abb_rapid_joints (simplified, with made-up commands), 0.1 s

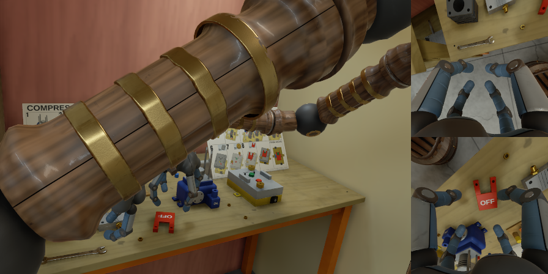R joints 20 49 -84 88 46 -91 68, 638 43 100, 5 1 -100, 100 -7 4, 109, tips 0 -64 179, 64 0 178, 0 64 179, -65 0 179. L joints 87 63 -119 132 -152 79 -19, 531 348 164, 40 10 -91, 28 -96 2, 43, tips 0 31 178, 31 0 179, 0 -31 179, -31 0 179. Torso joints 618. Camera -85 634 601, 69 -66 -29, -66 -74 11
T_ROB_R: MoveAbsJ [20.4,48.8,-84.2,88.0,46.3,-91.3,68.1], v10, fine, tool0;
T_ROB_R: g_MoveTo 109.3;
T_ROB_R: Set_thumb [0.0,-64.5,179.0];
T_ROB_R: Set_index [64.2,0.0,178.3];
T_ROB_R: Set_middle [-0.1,64.4,178.8];
T_ROB_R: Set_ring [-64.8,-0.1,178.6];
T_ROB_L: MoveAbsJ [86.8,62.6,-119.2,131.6,-151.6,79.4,-19.1], v10, fine, tool0;
T_ROB_L: g_MoveTo 43.0;
T_ROB_L: Set_thumb [0.0,31.2,178.5];
T_ROB_L: Set_index [31.4,0.0,179.0];
T_ROB_L: Set_middle [0.0,-31.4,179.0];
T_ROB_L: Set_ring [-31.5,0.0,178.7];
Set_torso [618.1];

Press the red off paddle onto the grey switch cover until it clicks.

T_ROB_R: MoveAbsJ [15.1,49.8,-84.3,79.2,49.2,-86.6,58.9], v400, fine, tool0;
T_ROB_R: g_MoveTo 109.7;
T_ROB_R: Set_thumb [0.0,-64.7,179.0];
T_ROB_R: Set_index [64.5,0.0,178.4];
T_ROB_R: Set_middle [-0.1,64.7,178.9];
T_ROB_R: Set_ring [-64.4,-0.1,178.6];
T_ROB_L: MoveAbsJ [86.8,62.6,-119.2,131.7,-151.7,79.5,-19.0], v10, fine, tool0;
T_ROB_L: Set_thumb [0.0,31.5,178.6];
T_ROB_L: Set_index [31.7,0.0,179.1];
T_ROB_L: Set_middle [0.0,-31.7,179.1];
T_ROB_L: Set_ring [-31.3,0.0,178.9];
